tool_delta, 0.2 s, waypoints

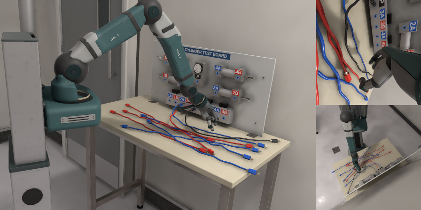R 285 493 1236, 48 82 -30, 46 6 88, 31, tips 15 11 116, 17 70 108, 6 44 74. Base. Camera 1396, 2 31 95, 100 -5 0

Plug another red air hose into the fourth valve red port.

R496488501501500502492t501510490i501498500m500500501 B500500500
